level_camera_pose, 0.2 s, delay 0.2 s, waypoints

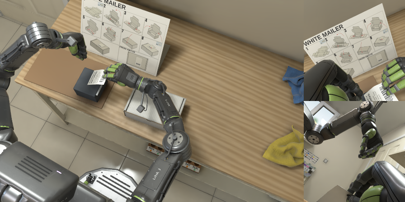R -191 1075 539, -82 48 31, -45 -87 18, 0, tips 15 42 124, 22 53 125, 4 53 125, -12 49 121, -28 50 109. L -266 950 563, 18 95 -24, -35 -17 -92, 0, tips 15 -41 123, 21 -51 126, 4 -49 125, -12 -51 122, -28 -53 109. Base. Camera 2058, 0 93 37, 100 0 0
R452769385418548531455413518000t500500500i500500500m500500500r500500500l500500500 L433737391518595476465483408000t500500500i500500500m500500500r500500500l500500500 B500500500

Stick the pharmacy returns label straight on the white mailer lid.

R470767380422547540458412522000t501511496i499492497m501496499 L434737391518595476465483408001t501497500i499504499l500501500
